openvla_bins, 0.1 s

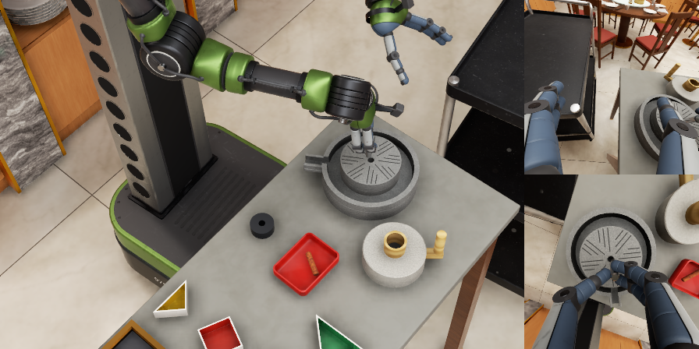R 220 -69 1814, 21 58 79, -21 82 -54, 1, tips 0 -9 145, 12 8 146, -12 11 146. L 342 -249 1851, 67 74 8, -65 63 -41, 126, tips 0 75 145, 12 -74 147, -12 -74 147. Base. Camera 1624, -6 -56 -83

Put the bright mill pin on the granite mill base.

129 129 129 128 128 128 0 128 128 128 128 128 128 128 128 128 128 128 128 128 128 128 255 128 128 128 128 128 128 128 128 128 128 128 128
